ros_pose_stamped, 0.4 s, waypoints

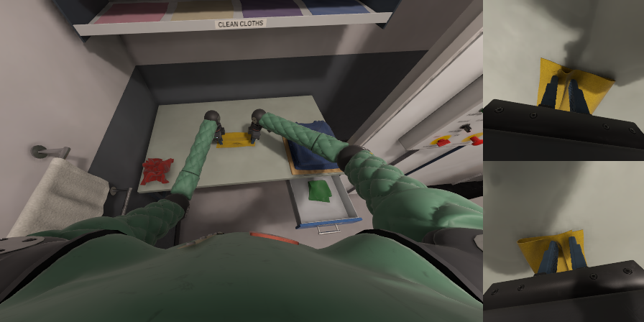R 813 -75 816, -1 12 -99, -100 -4 0, 21. L 807 135 816, 0 -13 -99, 100 4 0, 20. Base. Head 0 58. Camera 133 -1 1664, 52 0 -85, 0 -100 0
right_pose: {position: {x: 0.8132, y: -0.0754, z: 0.8164}, orientation: {x: -0.720, y: 0.692, z: 0.046, w: 0.042}}
right_gripper: {position: 0.0208}
left_pose: {position: {x: 0.8069, y: 0.1352, z: 0.8158}, orientation: {x: 0.690, y: 0.721, z: -0.044, w: 0.045}}
left_gripper: {position: 0.0204}
base: {forward: 0.0000, left: 0.0000, turn_left: 0.000}
head: {pan: -0.002, tilt: 1.013}

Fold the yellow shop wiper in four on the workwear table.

right_pose: {position: {x: 0.8036, y: -0.0756, z: 0.8137}, orientation: {x: -0.722, y: 0.689, z: 0.047, w: 0.043}}
right_gripper: {position: 0.0348}
left_pose: {position: {x: 0.7984, y: 0.1345, z: 0.8144}, orientation: {x: 0.690, y: 0.721, z: -0.044, w: 0.044}}
left_gripper: {position: 0.0352}
base: {forward: 0.0000, left: -0.0001, turn_left: 0.000}
head: {pan: -0.003, tilt: 1.010}
